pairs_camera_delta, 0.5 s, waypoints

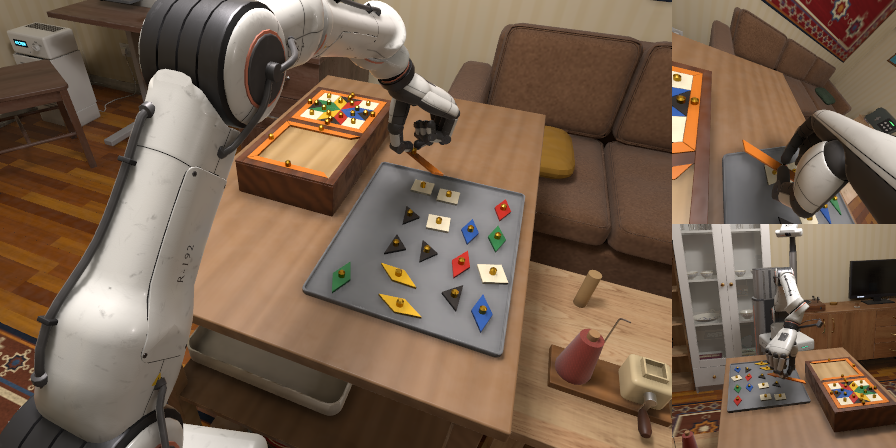R 165 -154 958, -2 77 64, 90 -27 36, 0, tips 24 52 154, 26 79 157, 9 62 100, -14 57 89, -31 57 80. Base. Camera 578, 3 -77 -63

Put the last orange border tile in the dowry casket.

position x=-103 y=-13 z=-10 rotation rx=-1.1 ry=+24.1 rz=+19.8 thumb thumb_x=+0 thumb_y=+2 thumb_z=-1 index index_x=+0 index_y=-2 index_z=-1 middle middle_x=+0 middle_y=+0 middle_z=+0 ring ring_x=+0 ring_y=+0 ring_z=+0 little little_x=+0 little_y=+0 little_z=+0 | base forward=+0 left=+0 turn_left=+0.0
